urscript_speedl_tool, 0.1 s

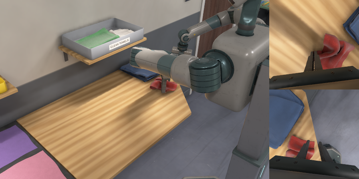R 305 923 1601, -5 100 1, 96 5 -28, 41. L 190 989 1454, -1 100 5, -8 -5 100, 4. Base. Camera 1015, 0 56 83, 100 0 0

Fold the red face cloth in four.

speedl(in_tool([-0.039, -0.018, 0.040, 0.00, 0.00, 0.00]), a=5) # right
rq_move(173) # right
speedl(in_tool([0.033, -0.034, -0.009, 0.01, 0.04, -0.62]), a=5) # left
rq_move(255) # left
set_base([0.000, 0.000, 0.00])
